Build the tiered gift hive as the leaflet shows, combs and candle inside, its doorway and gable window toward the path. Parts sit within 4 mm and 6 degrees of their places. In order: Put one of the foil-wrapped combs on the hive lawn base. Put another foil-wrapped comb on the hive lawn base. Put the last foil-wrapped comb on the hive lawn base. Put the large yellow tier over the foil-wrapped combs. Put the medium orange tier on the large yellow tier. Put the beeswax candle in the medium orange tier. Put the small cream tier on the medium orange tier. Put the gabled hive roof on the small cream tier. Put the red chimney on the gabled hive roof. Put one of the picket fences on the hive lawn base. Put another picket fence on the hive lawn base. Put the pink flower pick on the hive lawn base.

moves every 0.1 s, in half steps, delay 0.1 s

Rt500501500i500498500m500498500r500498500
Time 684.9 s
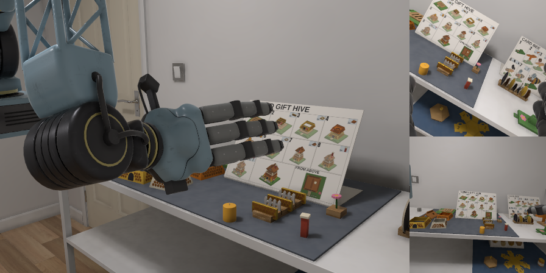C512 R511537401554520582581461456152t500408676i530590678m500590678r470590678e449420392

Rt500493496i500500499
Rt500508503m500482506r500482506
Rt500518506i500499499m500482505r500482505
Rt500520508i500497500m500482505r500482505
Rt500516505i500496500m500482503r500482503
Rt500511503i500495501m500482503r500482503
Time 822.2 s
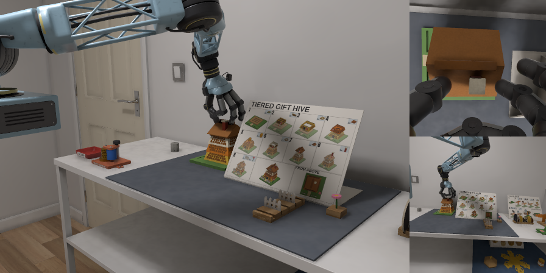C512 R523563616526595516571493429056t500454676i530556678m500533678r470475619e499470493

R498456495m500505500e499482488
R493430481m500505500e498468475
R489420462m500505500
R481436432499500502500m500505500
R473464406m500505500
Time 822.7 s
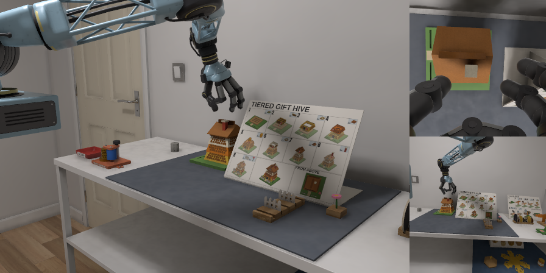C512 R520548609526595516570493429063t500454676i530556678m500541678r470475619e499461484

R470494392498500504500
R472510388e503486398
R477518388498500504500
R482520386497500505500
R491520386
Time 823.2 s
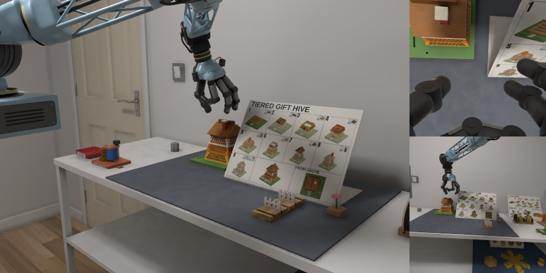C512 R514548584525596516571494429067t500454676i530556678m500544678r470475619e499456463

R497522386e489502394
R508522387498500504500
R519522388497500505500
R532520392
R541520396498500504500e477514406
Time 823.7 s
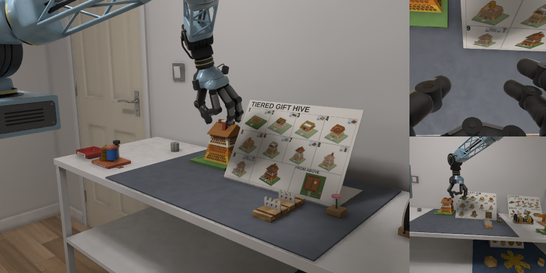C512 R517554552522596515571495430067t500454676i530556678m500544678r470475619e494456431

R554520402498500504500e477518412
R563520406e477522421
R572518414498500504500e480524434
R581514420e483522446
R587516426499500502500e486520458
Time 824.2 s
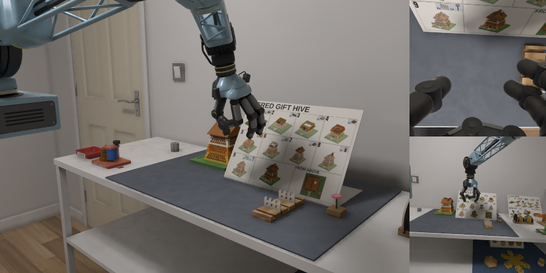C512 R531558531519597515571497430067t500454676i530556678m500544678r470475619e490460414

R587518430499500502500e490526465
R586524432e495530473
R585534435497500501500e499540478
R576556440e504546486
R565574450499500502500e508554493
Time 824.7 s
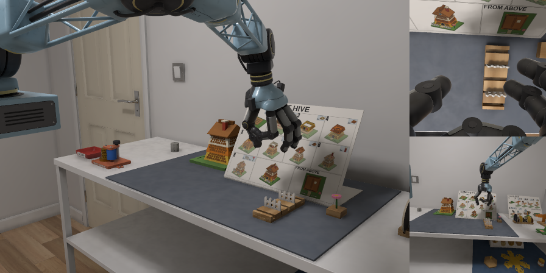C512 R553565513517598514572498430067t500454676i530556678m500544678r470475619e487468405

R545590464e510556498
R529594480e512558503
R513580491e509546504
R503556497e506530505
R500528500e502516501
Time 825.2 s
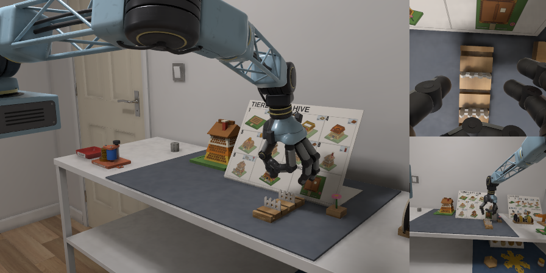C512 R562588506515598514572498430067t500454676i530556678m500544678r470475619e490483405

R499508502
R499500502
hold
R499502502
R499510502
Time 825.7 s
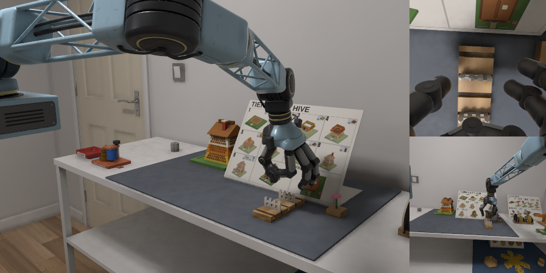C512 R562589506516598514572498430067t500454676i530556678m500544678r470475619e490484405

R497520501
R497532501
R500538500
R500534500
R500526500
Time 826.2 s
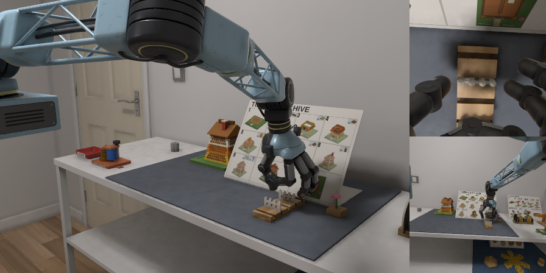C512 R562596506516598514572498430067t500454676i530556678m500544678r470475619e491488406

hold
hold
hold
R500500500
Rt500509500m500491500
hold
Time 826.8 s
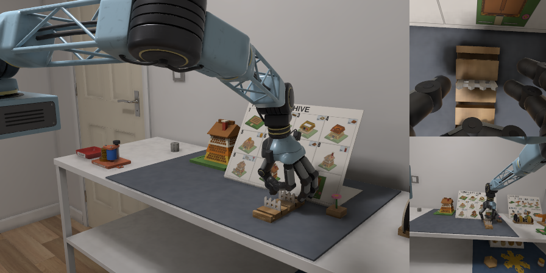C512 R562598506516598514572498430067t500454676i530556678m500544678r470475619e491489406

hold
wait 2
Rt500502500
Rt500503500m500497499
Rt500504500m500496499
Rt500504500m500495499
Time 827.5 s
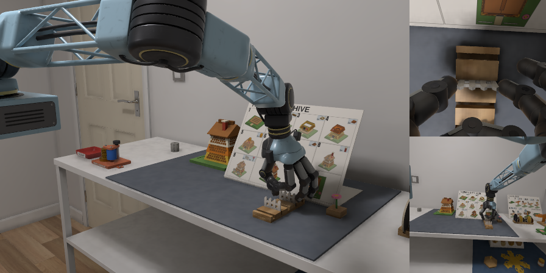C512 R562598506516598514572498430050t500463676i530556678m500536678r470475619e491489406

Rt500504499m500495498
Rm500494499
Rm500493498
Rt500503498m500493499
R500496500
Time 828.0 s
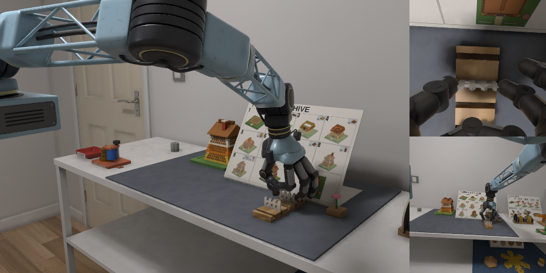C512 R562598506516598514572498430048t500463676i530556678m500535678r470475619e491489406

R498484499
R497464501e497482497
R497438503500502500500e495468496
R494418504500506500500e491454491
R484404510501512498500e487442490
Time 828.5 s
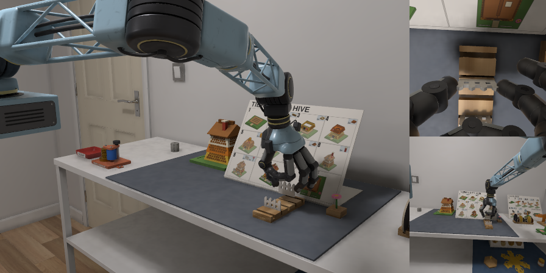C512 R561587506517598514570498429048t500463675i530556678m500534678r470475619e490483405

R472400518503516497500
R456406528505522498500
R443418538506526496500
R429436549504528495500e491442509
R419452557504528495500e497454516
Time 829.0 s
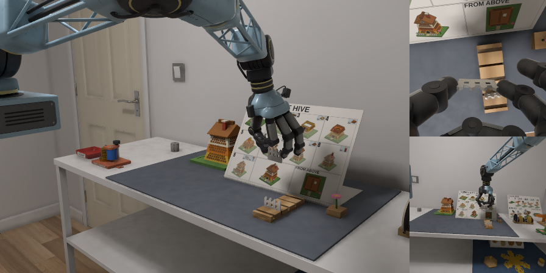C512 R552566513523596514557498418048t500463675i530556678m500534678r470475619e487469404

R411474560504528495500
R408488561504528495500
R409498564505528494500e516476547
R409504568505528494500e522488557
R412508572504528495500e528492568
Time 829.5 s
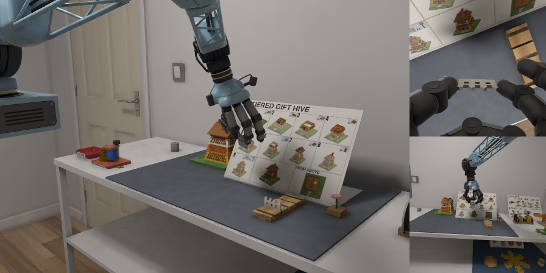C512 R527561530532594511532500405048t500463675i530556678m500534678r470475619e489458415

R416506573504528495500e531496585
R419506580503528493500e535502597
R424508584503528493500e535506611
R432508590503528495500e532508627
R439508595501528494500e529508634
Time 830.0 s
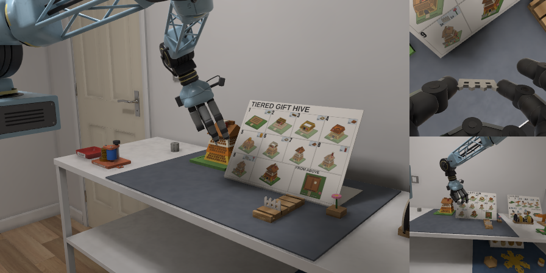C512 R507563551539592505507502400048t500463675i530556678m500534678r470475619e498459441

R446508598502528492500e522516644
R451506603502528492500e514518647
R460506605502528492500e504520649
R466508608500528491500e495522650
R476508610500528491500e487528648
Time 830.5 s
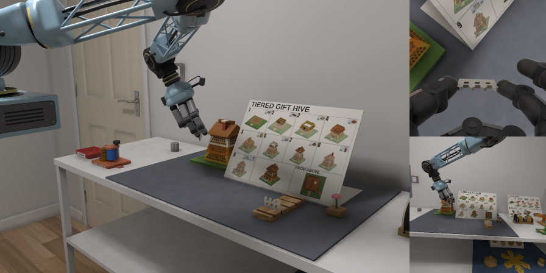C512 R496565574545589496484503401048t500463675i530556678m500534678r470475619e501462471

R484506611500528491500e480528640
R492506613500528491500e472526632
R498506614500528491500e465528629
R501506613500528491500e459536628
R504510612500528491500
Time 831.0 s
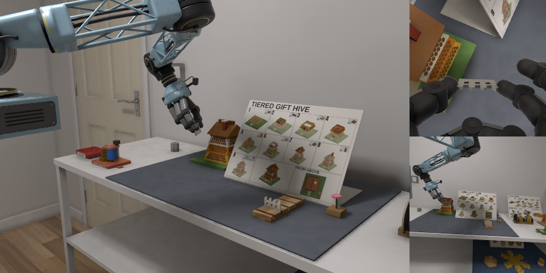C512 R494566605548586481457504410048t500463675i530556678m500534678r470475619e493471513

R504522610499526493500
R504536605499526493500
R504558592498524490500
R504576577498522490500
R504590554499516493500
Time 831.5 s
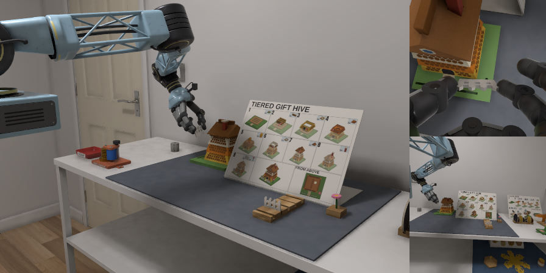C512 R495578630547582467438505422048t500463675i530556678m500534678r470475619e476486543

R503592532500512496500e463574547
R503576512
R503556503503500497500
R502528501
hold
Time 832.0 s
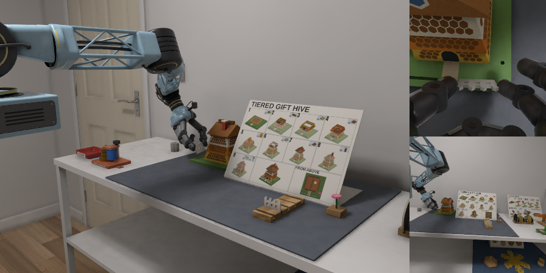C512 R495594635547581464433506426048t500463675i530556678m500534678r470475619e470498551

hold
hold
R503504499500502500500
R504508502
R504512502
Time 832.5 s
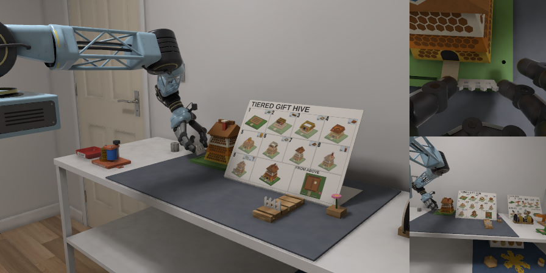C512 R496596635547581464433507426048t500463675i530556678m500534678r470475619e470499551

R502510501499500497500
R500508500
R498508499
R500506500
R500504500
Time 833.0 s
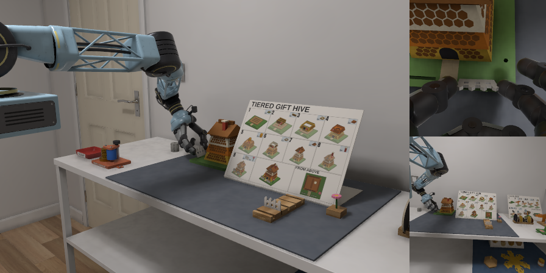C512 R496598635548580464433507426048t500463675i530556678m500534678r470475619e469501552

R497502501
hold
R496500498
hold
R500500500503500503500
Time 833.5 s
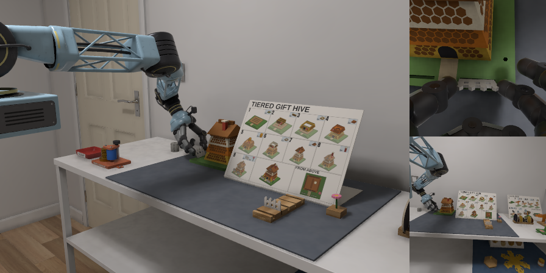C512 R495598635548580464433507426048t500463675i530556678m500534678r470475619e469501552

R503500499506500507500
R503500497506500507500
hold
hold
R503500497505502509500
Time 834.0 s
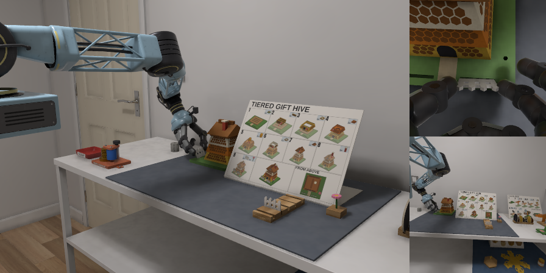C512 R495598635545583467433507426048t500463675i530556678m500534678r470475619e471501550

R507500494509502515500
R512500492511502518500
R507500494512500521500
R511502494514502526500
R514504493516502532500
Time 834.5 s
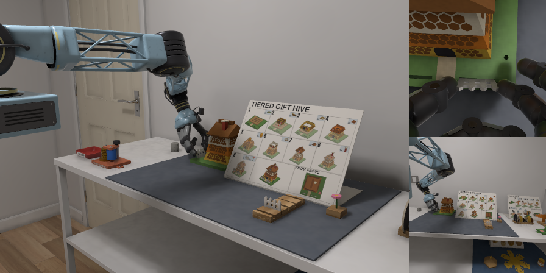C512 R497599634530592474431502428048t500463675i530556678m500534678r470475619e479501541

R514504493518502533500
R511504494517500530500
R507500494511500518500
hold
hold
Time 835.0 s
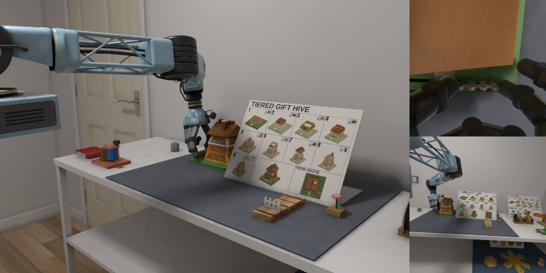C512 R499600633511598485431497428048t500463675i530556678m500534678r470475619e485504531

hold
Rt500493500m500511500
Rt500488500m500513500
Rt500483500m500513500
Rt500492501m500508500
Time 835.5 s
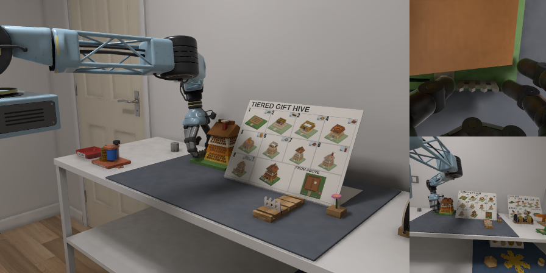C512 R499600633511598485430497428063t500457675i530556678m500543678r470475619e485504531

Rt500499501m500501500
Rm500498500
hold
Rm500498500
Rt500501500
R500500500
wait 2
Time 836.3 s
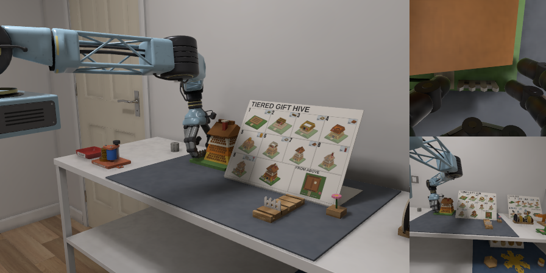C512 R499600633511598485430497428069t500453676i530556678m500545678r470475619e485504531

R500478500e503496493
R501454498
R501424494500496500500
R500404487501492503500
R500394471503484503500
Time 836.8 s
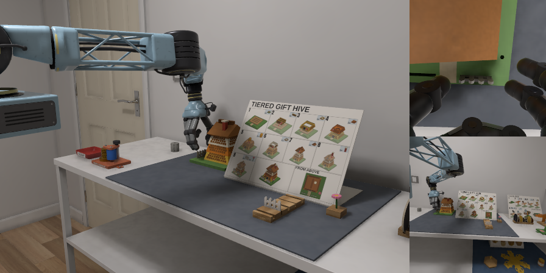C512 R499586632511598486433497426069t500453676i530556678m500545678r470475619e488497528

R505398452503476503500
R507414428502472505500e542452409
R508430411501470507500
R508456396501468507500
R510474388501466507500
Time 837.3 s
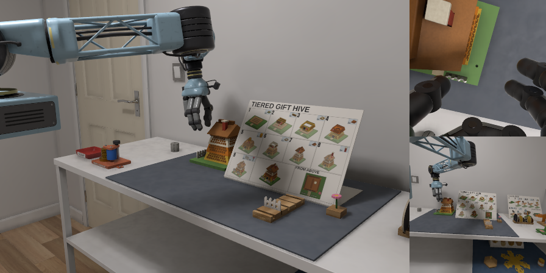C512 R500567616511599491450498413069t500453676i530556678m500545678r470475619e496486511

R510492383500468509500e534494373
R512502382500468509500e529506370
R517508382500468509500e522508371
R520510384500468509500e515508372
R524510386500468509500e508508378
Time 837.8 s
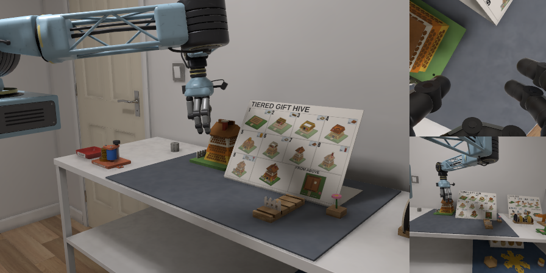C512 R503565587508600496477498403069t500453676i530556678m500545678r470475619e504483479

R528510387498468508500e502508382
R534508388498468508500e496510388
R538508390498468508500e491508390
R543508392498468508500e487508395
R547508394498468508500e483510402
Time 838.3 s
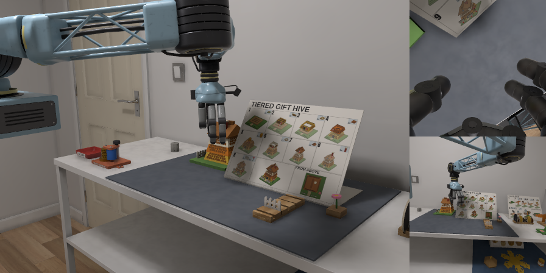C512 R512568555502600498509498400069t500453676i530556678m500545678r470475619e503486443

R549506397498468508500e481506412
R553508399497468507500e479506420
R557508401497468507500e479508426
R560506402497468507500e479504435
R562506403496468505500e478500442
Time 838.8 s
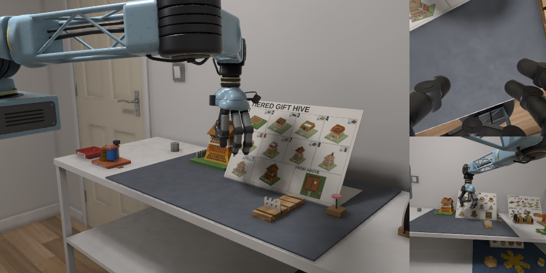C512 R526570529496600496538498407069t500453676i530556678m500545678r470475619e498488421

R566508405496468505500e480502449
R565506407496468505500e482504457
R567506407495468506500e485502465
R564518408496470505500e487506470
R562532414496472505500e487510472
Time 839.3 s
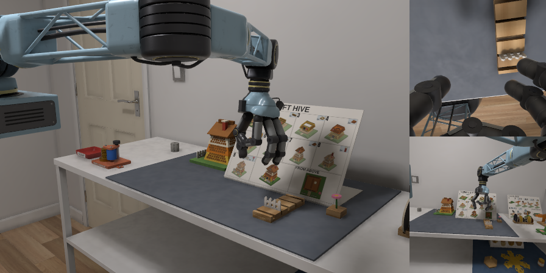C512 R541571507493599492560498420069t500453676i530556678m500545678r470475619e494489412

R548554430495476502500e491526481
R533574451496484500500
R518572475498492499500
R507556490498496499500
R500528500
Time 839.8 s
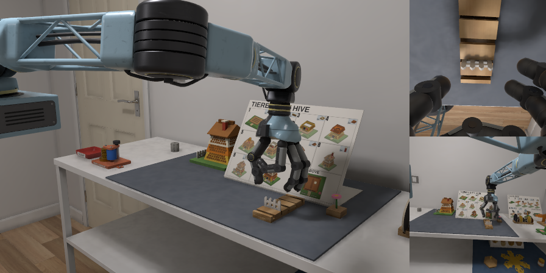C512 R550586493492599489572498431069t500453676i530556678m500545678r470475619e492495407

hold
hold
hold
R500510500
R500522500
